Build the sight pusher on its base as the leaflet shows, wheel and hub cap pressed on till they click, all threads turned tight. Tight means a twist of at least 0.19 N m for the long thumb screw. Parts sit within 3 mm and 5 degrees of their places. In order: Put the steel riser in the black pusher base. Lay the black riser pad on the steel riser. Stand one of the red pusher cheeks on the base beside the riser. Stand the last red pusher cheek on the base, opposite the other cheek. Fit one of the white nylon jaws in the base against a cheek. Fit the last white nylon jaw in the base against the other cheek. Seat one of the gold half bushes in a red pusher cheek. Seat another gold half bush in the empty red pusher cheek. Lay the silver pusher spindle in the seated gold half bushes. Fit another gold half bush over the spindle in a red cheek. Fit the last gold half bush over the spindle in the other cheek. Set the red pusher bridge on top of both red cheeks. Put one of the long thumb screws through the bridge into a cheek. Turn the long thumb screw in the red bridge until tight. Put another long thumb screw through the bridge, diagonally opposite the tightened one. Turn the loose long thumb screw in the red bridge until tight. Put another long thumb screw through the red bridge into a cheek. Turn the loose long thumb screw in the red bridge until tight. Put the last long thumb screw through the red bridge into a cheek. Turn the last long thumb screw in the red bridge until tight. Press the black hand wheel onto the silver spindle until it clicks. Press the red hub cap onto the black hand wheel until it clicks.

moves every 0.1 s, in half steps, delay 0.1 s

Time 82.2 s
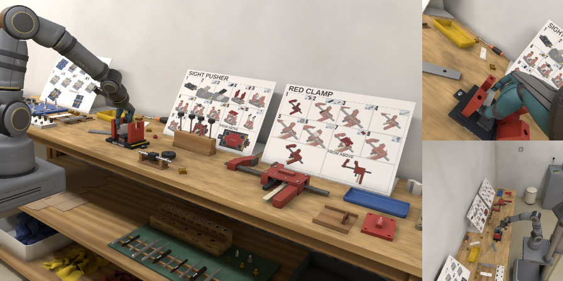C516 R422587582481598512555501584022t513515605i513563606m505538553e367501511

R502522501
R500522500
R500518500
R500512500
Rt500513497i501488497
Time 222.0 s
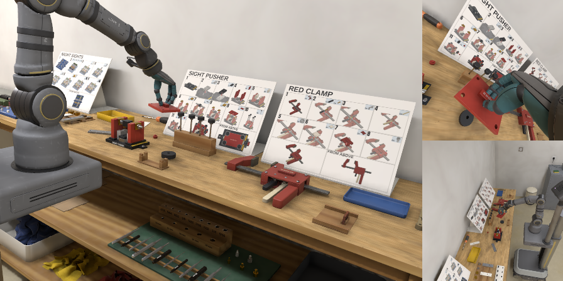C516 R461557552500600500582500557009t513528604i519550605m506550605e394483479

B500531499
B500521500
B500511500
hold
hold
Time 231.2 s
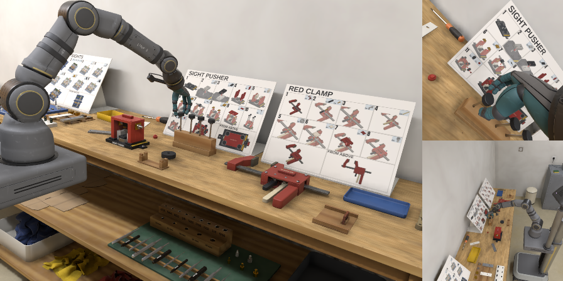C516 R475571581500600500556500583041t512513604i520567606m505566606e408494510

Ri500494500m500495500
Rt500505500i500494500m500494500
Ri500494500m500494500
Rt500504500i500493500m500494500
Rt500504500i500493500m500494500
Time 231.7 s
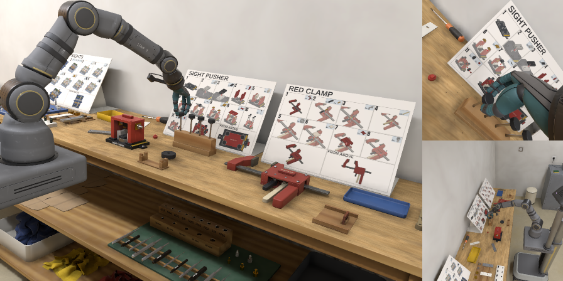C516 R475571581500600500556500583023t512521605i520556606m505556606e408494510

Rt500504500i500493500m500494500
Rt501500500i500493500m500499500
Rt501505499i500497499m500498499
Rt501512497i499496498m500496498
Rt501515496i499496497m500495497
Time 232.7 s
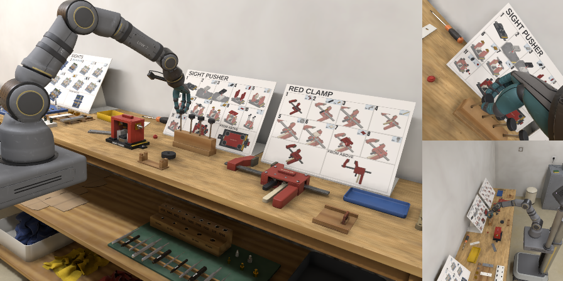C516 R475567581500600500556500583017t513523604i520552605m505554605e408494509

R484432497500484500500i499494498
R474438496500474500500t501510497
R464446496499464502500t501511497
R456454495499456502500m500494498
R454458495500454500500t501512497
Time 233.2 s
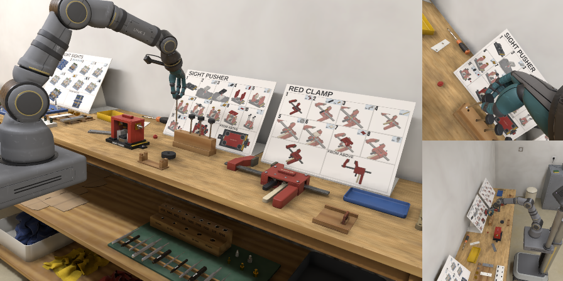C516 R470553581500600500541500591017t513523604i520552605m505554605e405491505

R452464494500452500500t501513496i499493498
R452472494500452500500
R452482494499452502500
R452492494499454502500m500493497
R452496494499454502500
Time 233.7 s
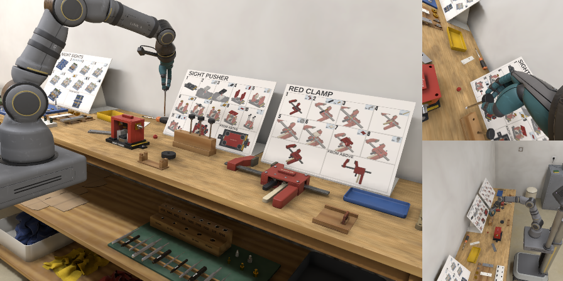C516 R459547580500600500505500600017t513523604i520552605m505554605e403489501

R452500494499452502500
R454498495500452500500
R454498495500452500500
R452496494500452500500
R452496494499452502500
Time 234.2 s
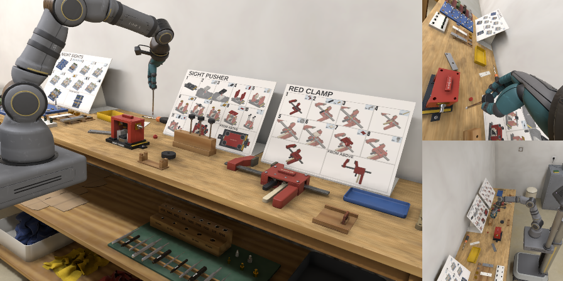C516 R448546578501600500469500595017t513523604i520552605m505553605e403489500

R456500493499456502500
R462506495499464502500
R472512496499474502500
R484514497500484500500
R494512500500492500500
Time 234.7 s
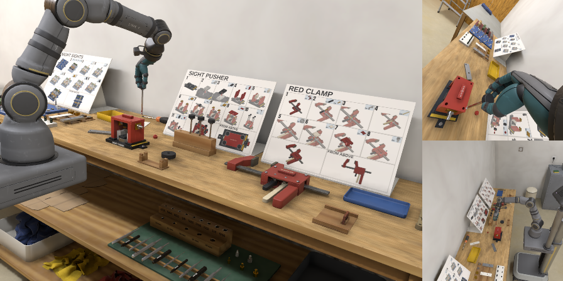C516 R439548577500600500442500582017t513523604i520552605m505553605e404489501

hold
hold
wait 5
R500504500498500499500
R500508500496500499500
R500510500
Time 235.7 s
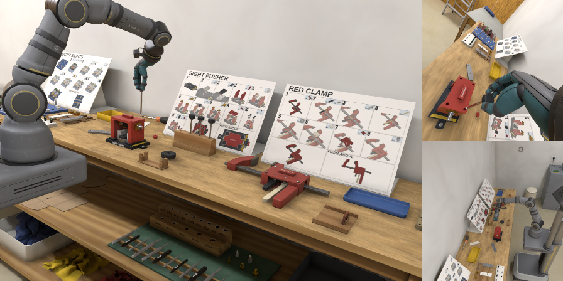C516 R439549577500600500441500581017t513523604i520552605m505553605e404489501

R502508501
hold
hold
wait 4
R500502500
R500506500
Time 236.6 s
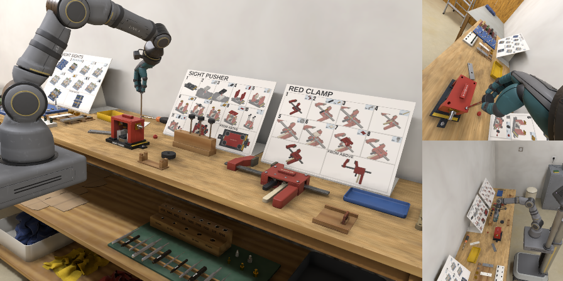C516 R439551577501600498441502581017t513523604i520552605m505553605e405490502

R500508500
R502508501
R502506501
hold
hold
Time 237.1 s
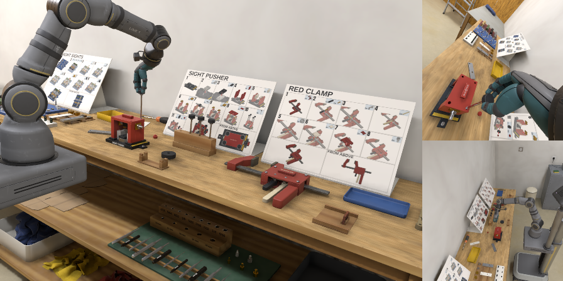C516 R439552578501600498441502581017t513523604i520552605m505553605e405490502

R501500498
hold
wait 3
R500502500
R500506500
R500510500
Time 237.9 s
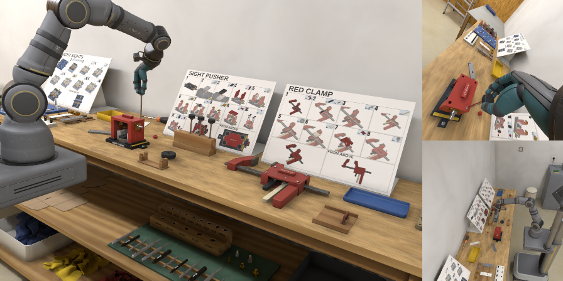C516 R439552577501600498441502581017t513523604i520552605m505553605e405490502

R502510501
R502508501
Rt500513497i498492498
R500502500
hold
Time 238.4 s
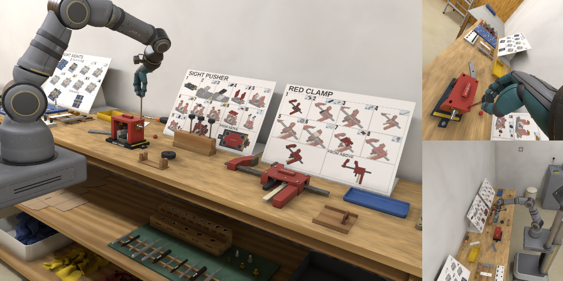C516 R439554577501600498441502581017t513523604i520551605m505553605e405490502

hold
hold
R502504499500492500500
R502510499500484500500
R501518498500472500500
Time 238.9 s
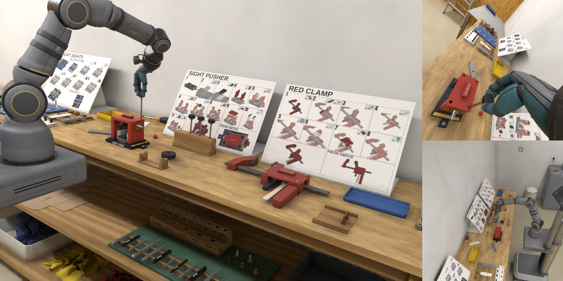C516 R438555577501600498441502581017t511523604i520551605m505553605e405490502

R500522500500462500500
R500526500500456500500
R500528500500454500500
R501526498500456500500
R501524498500456500500
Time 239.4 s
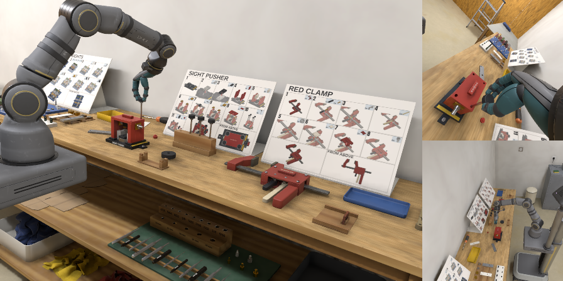C516 R438560577501600499419502558017t511523604i520551605m505553605e413496507

R502522499500456500500
R500522500500456500500
R500520500500456500500
R500520500500454500500t503514496m501494498
R502520499500454500500
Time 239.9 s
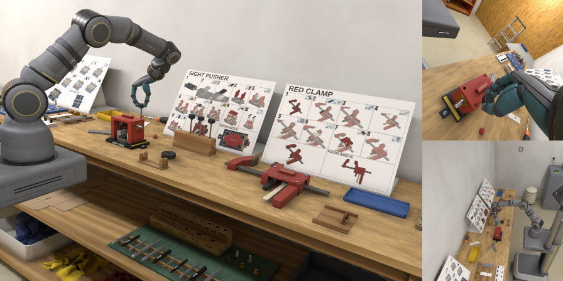C516 R438565577502600499405502531017t511523604i520551605m505553605e417501512

R501520498500454500500
R501518498500456500500
R501516498500456500500
R502512501500456500500t501509498i499495498m499496499
R502510501500456500500
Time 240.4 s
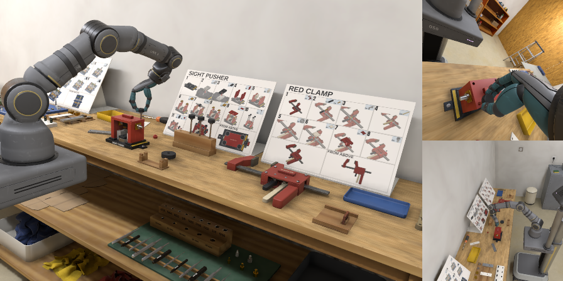C516 R439569577501600500400501496017t512523604i520551606m506554605e420508518

R500508500500456500500
R501506498500454500500
R501506498500454500500
R502504499501456498500
R500506500501460498500
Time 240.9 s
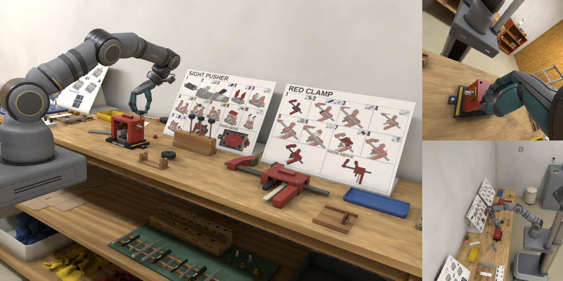C516 R439571577501600501408501462018t512522604i520551605m506554606e421514524

R500508500500466500500
R500512500498476499500
R502514499
R502510499
R501508498
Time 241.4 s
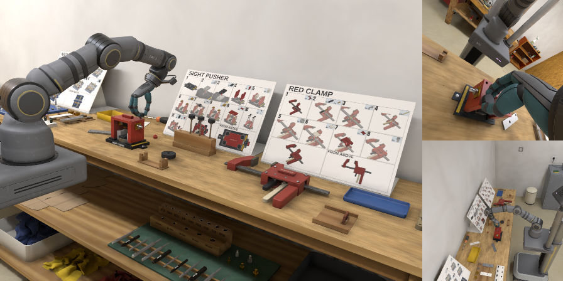C516 R439573577501600501419502441018t512522604i520551605m506554606e420517527

Rt502511497m500495498
Rt502513497
Rt502515496i499494498m500494498
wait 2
R500502500499512502500t502518494i499492497m499493497
R500500500499528502500t502519494m499492497
R500500500499564502500
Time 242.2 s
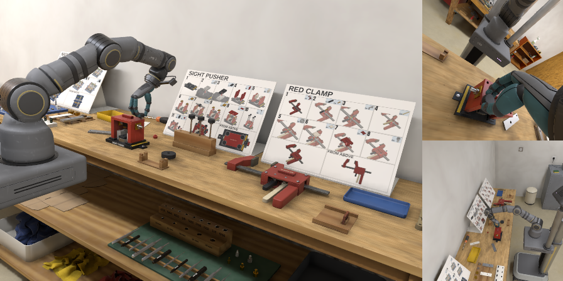C516 R439574577502600501418502442017t513522604i520551605m506553605e420517527

R501500498501596502500t502519494
R501500498501620502500
R501500498502628501500
R502500501500630500500
R502500499500630500500
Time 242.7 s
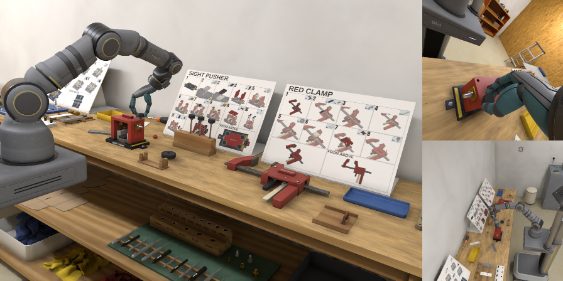C516 R439574577501600500400501507016t512523604i520551605m505553605e421508516

R502500499499628502500
R502500499500628500500
R502500499500628500500
R503500497500630500500
R505500497500628500500t504518494i498491497m500490496
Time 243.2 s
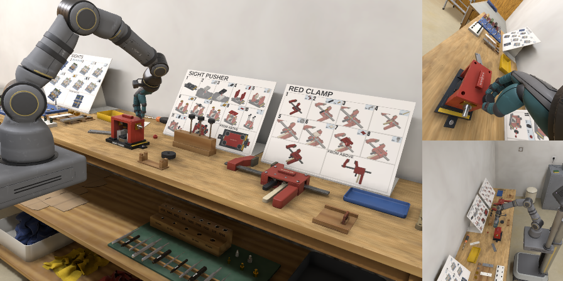C516 R438574577501600499450501587016t512524604i520551605m505554605e409492503

R504500495500624500500
R504500495501606498500
R504500495501588498500
R504500495501574498500t502516495i498488496m499488495e452492507
R502502494500570500500
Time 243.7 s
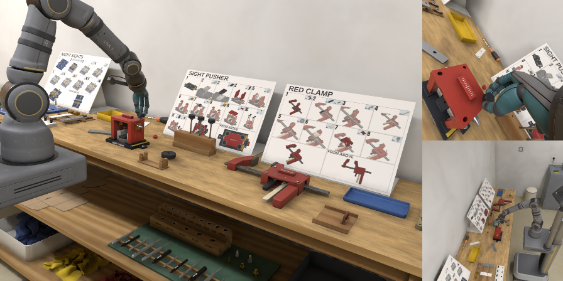C516 R439574577500600499540501592016t514525604i520553605m506555606e391485499

R502500494500568500500
R502500494500570500500e462502522
R502500494500570500500
R502500494500580500500
R504500495498598499500
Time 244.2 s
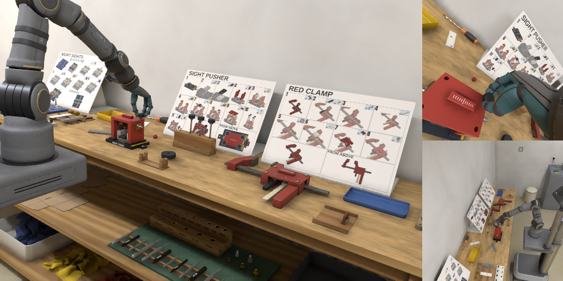C516 R439574577499600499577501564016t513526604i521553605m505555606e384485503

R504500495499616498500
R504500495499626498500
R502500494499630498500
R502500494498630499500
R500500494498630499500
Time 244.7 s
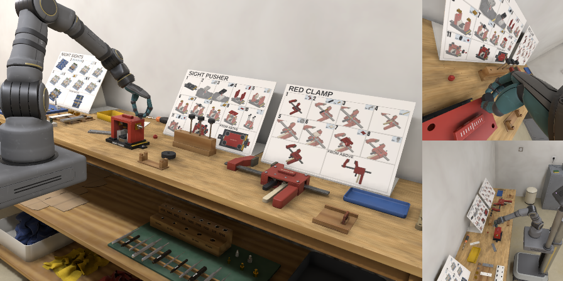C516 R439574578499600500599501485016t515524604i521552605m505553605e377491518

R500500494500630500500t499517494m500491496
R500500494500630500500
R499500496499628502500
R499500496499628502500
R499500496499628502500
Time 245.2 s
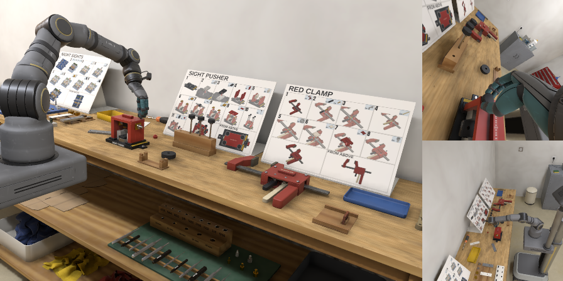C516 R439574577500600501542501409016t514523604i521551605m506553605e382508537

R499500496499608502500
R499498498498566501500t501519494i497491497m499492497
R499498498499528502500
hold
hold
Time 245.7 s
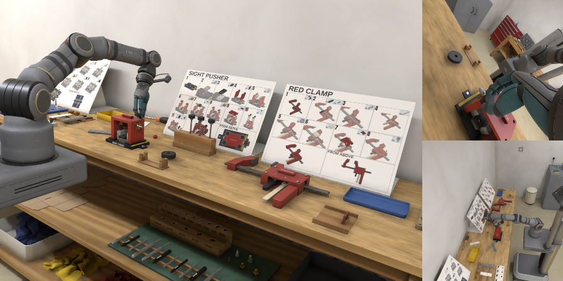C516 R439574577501600500475501403016t512523604i520551605m505553605e395519542

R497494497499498502500t502516496i499493498m500494498
R497490497499488502500t501506499i500497499m500498499
R499490498500452500500t500499500i500501500m500501500
R499492498500414500500
R498494499500384500500t499499500i500502500m500502500
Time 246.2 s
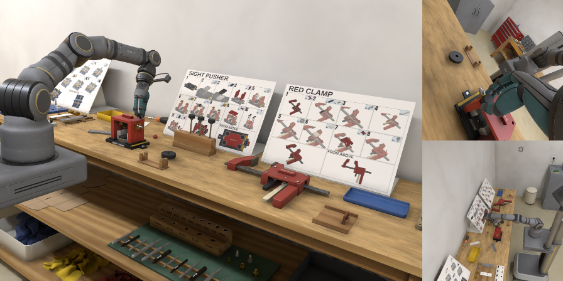C516 R439573577500600501483501401019t513521605i520551605m505553605e393517541

R498496499500374500500t499499500i500502500m500503500
R500496500500372500500t499496500i500506500m500506500
R501496498501372498500i500507500
R501498498501372498500t500498500
R500500500501372498500t500501500
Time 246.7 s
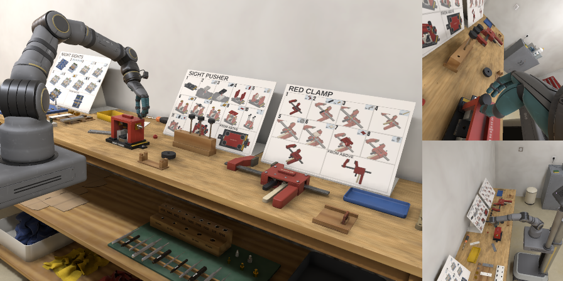C516 R439573577499600501574501433030t512517605i520559605m505559605e377498528

R500500500498372499500
R500500500498372499500
R498500499500372500500
R498500499502378501500
R500498500502394501500
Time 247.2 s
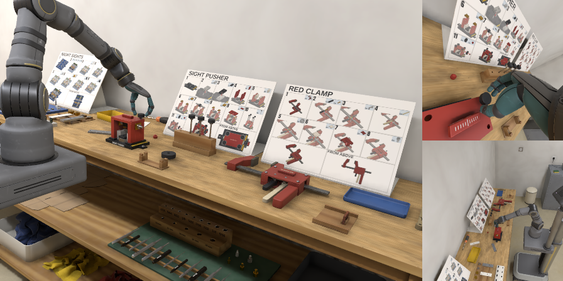C516 R439573577499600499599501515030t512518605i520561606m505560605e379488511

R502498501502412501500
R502498501500424500500
R502498499500430500500
R502498499500432500500
R504498499502432501500e538502484
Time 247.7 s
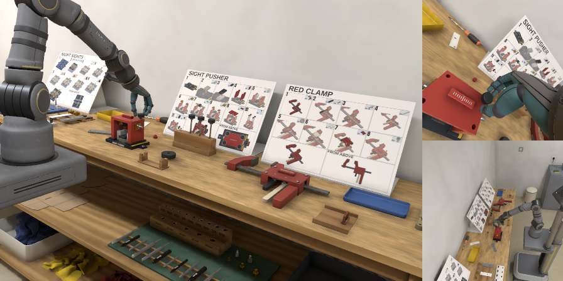C516 R439573577500600498562501579030t512518605i520561606m505560605e387485500

R502498501502430501500
R502498501501416502500e554508493
R499498502501396502500
R501498502501382502500
R501498502502374501500
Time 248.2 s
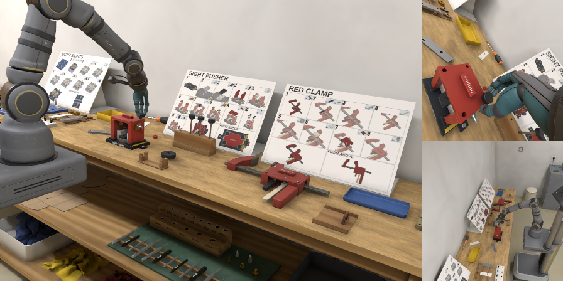C516 R439573577501600498503502600030t512518605i520561606m505560605e399487499

R502500501502372501500
R501502498499372502500
R501502498499374502500
R501502498498374501500
R502500499498374499500
